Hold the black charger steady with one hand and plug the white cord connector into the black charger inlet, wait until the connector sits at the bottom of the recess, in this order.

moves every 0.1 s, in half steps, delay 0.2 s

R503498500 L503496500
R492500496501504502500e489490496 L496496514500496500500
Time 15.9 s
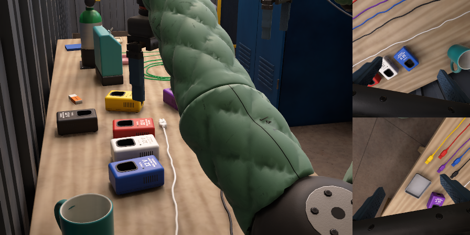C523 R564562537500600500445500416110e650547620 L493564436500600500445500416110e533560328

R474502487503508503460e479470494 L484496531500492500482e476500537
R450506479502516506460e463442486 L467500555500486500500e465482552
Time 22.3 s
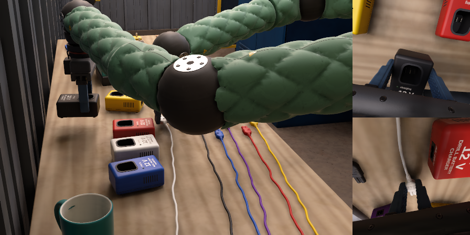C523 R491614518488594532407500464018e599543576 L444601513500600500494500400065e511552403

R503488503500474500500 L522492498500580500500
R503486503500474500500 L522494498500580500500
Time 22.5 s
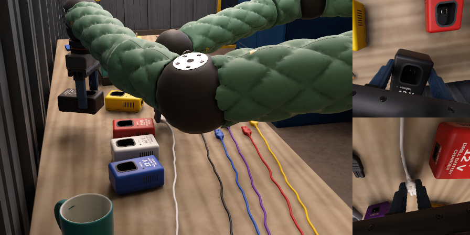C523 R491613518485594531411501455018e600543578 L446599512500600501466501406065e510550402

R501488502500474500500 L520494499500580500500
R501488502498476501500 L518496503500580500500
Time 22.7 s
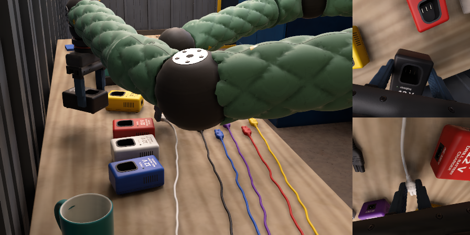C523 R491612518482594529415501447018e601542579 L448599512501600501439501421065e510550400

R503488500498476501500 L517496505500580500500e499496518
R501488502500474500500 L515494506501580502500e498494520
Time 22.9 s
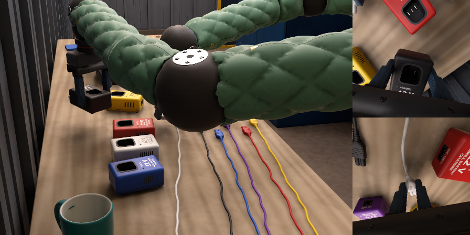C523 R491611518479594528421501439018e602541581 L450599512501600500418501443065e510550400

R501488504500474500500 L513492507501578502500e501498517
R501488504500474500500 L515494509500578500500e500500526
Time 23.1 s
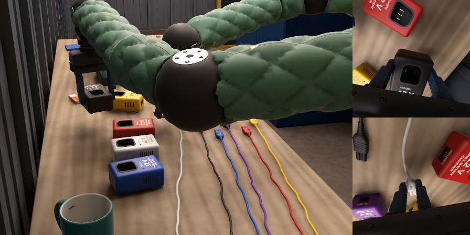C523 R491611518477594525427500432018e603540582 L451599512501600500405501470065e510549399

R501490504500474500500 L516496513500580500500e500498528
R500490503500474500500 L515496516501580502500
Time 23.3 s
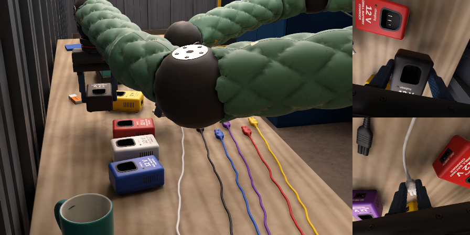C523 R490610519474594523434500425018e604540584 L453599513501600500400501499065e510548400

R499490506500476500500 L514494517501580502500
R498492507498474501500 L514494517500580500500
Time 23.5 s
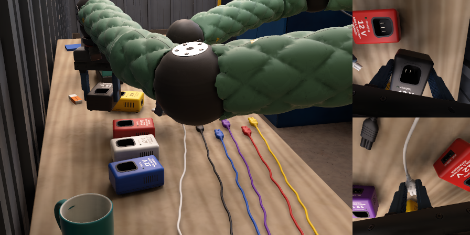C523 R490609519472594520442501419018e605539585 L454599515501600500404501529065e510547400

R498496507498474501500 L515496519500582500500
R498500507500474500500 L515498519500580500500e500498536
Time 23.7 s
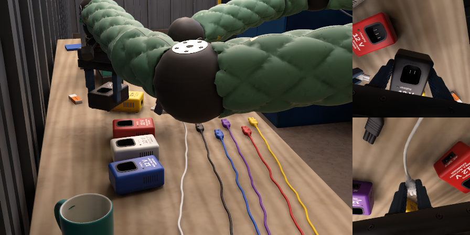C523 R490608520471594518450501414018e606539587 L455599516500600500417500556065e510547402

R498500504500474500500 L512500518500576500500
R498502504500474500500 L509506518501576502500
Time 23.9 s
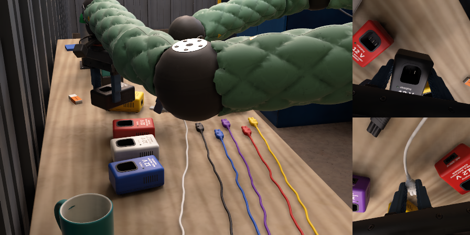C523 R489608521469594514458500409018e607539588 L457599518501600500437501578065e510546403

R498504504500474500500 L510518515501564502500
R499504506500474500500 L507526512500550500500
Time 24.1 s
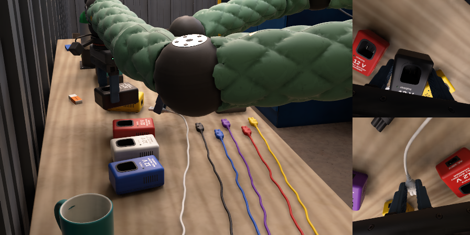C523 R489609521468594511468500405018e608539589 L457600520500600499462501592065e510546405

R498502504498476501500 L503530507500532500500
R500504503498474501500 L504532505500518500500
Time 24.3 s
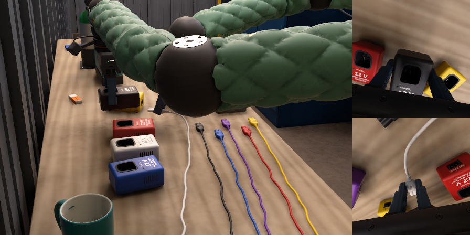C523 R488610521467594508477500403018e609539590 L458603522500600500484500599065e510547406

R501504502500476500500 L504528499500508500500
R501502502500478500500 L504524499e503514523
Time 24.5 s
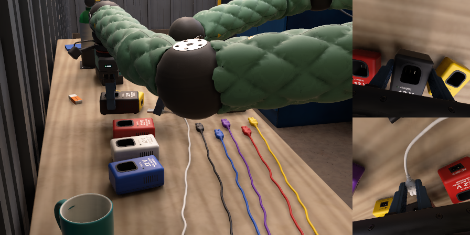C523 R488610522466594504486500401018e610540591 L458607523500600499494500600065e510549407

R500502500500482500500 L503518500
R500504500500486500500 L503510500
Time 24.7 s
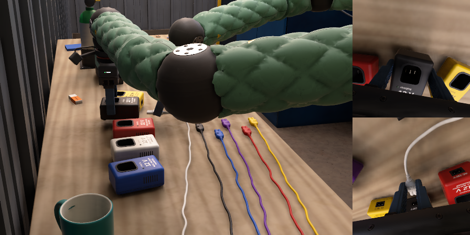C523 R488611522466594502495500400018e611541592 L458610523500600499497501600065e510550406

R501504502 L503506500
R501504502 L503502500
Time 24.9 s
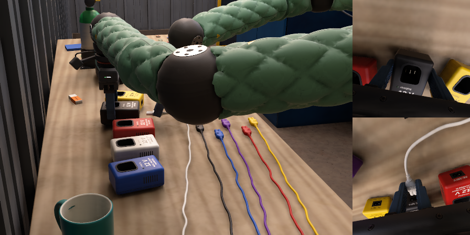C523 R487612522466594500501500400018e611541592 L458612523500600500496500600065e511551407

R501502502
R503500500
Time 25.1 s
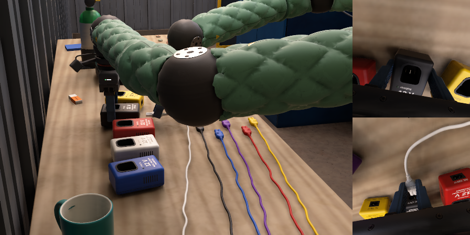C523 R487613522466594499503500400018e611542592 L458613523500600499496501600065e511551407

hold
hold
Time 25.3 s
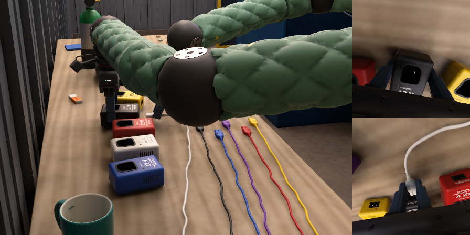C523 R487613522466594499503500400018e611542592 L458613523500600500496500600065e511551407

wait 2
R497496505500498500500
R490496510
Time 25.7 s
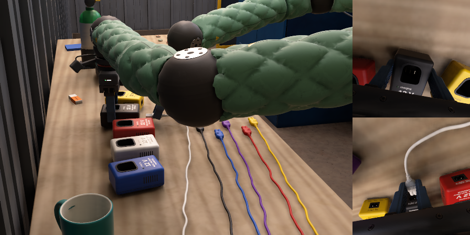C523 R487613522466594499503500400018e611542592 L458613523500600500496500600065e511551407

R489496509498498501500
R493496503
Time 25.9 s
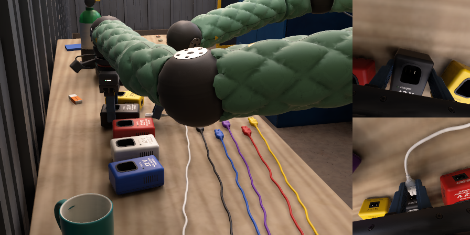C523 R486613523466594498504500400018e610542591 L458613523500600500496500600065e511551407

R494496499501500502500
R493496498
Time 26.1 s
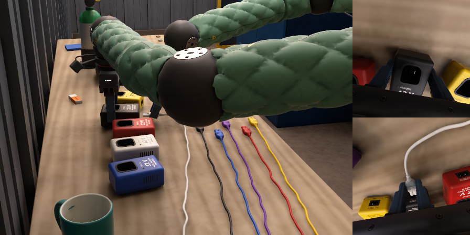C523 R484613524466594498505499400018e610542591 L458613523500600500496500600065e511551407

R492496499
R493496501
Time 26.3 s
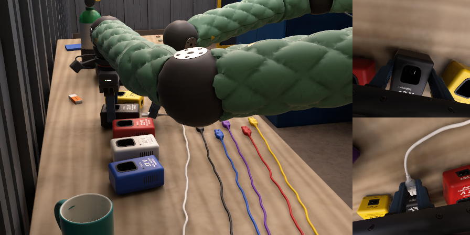C523 R483613524466594498504500400018e610542590 L458613523500600500496500600065e511551407

R494496499
R494496499
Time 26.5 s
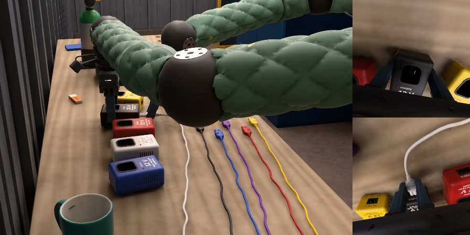C523 R482613524466594498504500400018e609542590 L458613523500600500496500600065e511551407

R497496500
hold
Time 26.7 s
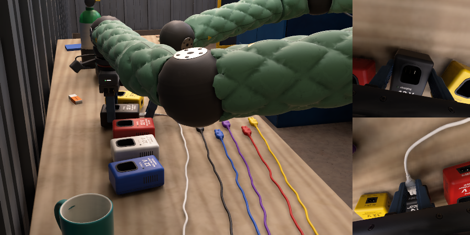C523 R481613524466594499504500400018e608542589 L458613523500600500497500600065e511551407

hold
R496496501
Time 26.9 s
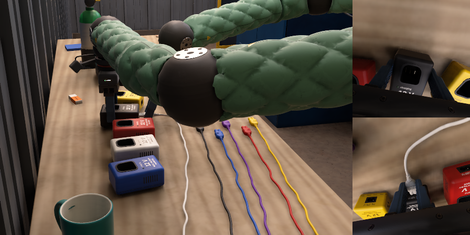C523 R481613524466594499504500400018e608542589 L458613523500600500496500600065e511551407

R493496501 L507496502
R490496500500500503500 L508496501
R490496500 L511496501500500497500
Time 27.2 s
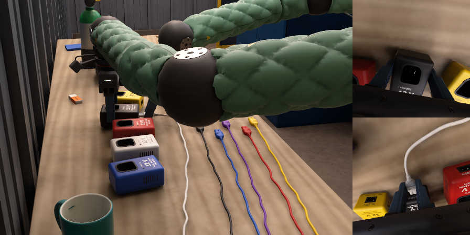C523 R481613524466594498504500400018e608542588 L458613523500600500496500600065e511551407

R489496499 L514498502
R487496500499500506500 L517498502
